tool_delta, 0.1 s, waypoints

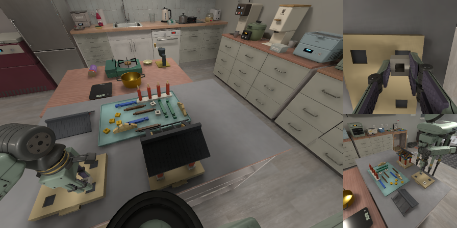R -296 455 137, -1 100 0, 31 0 -95, 29. Base. Camera 1331, 0 70 71, 100 0 0

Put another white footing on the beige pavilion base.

R500506514499500500491 B499500500
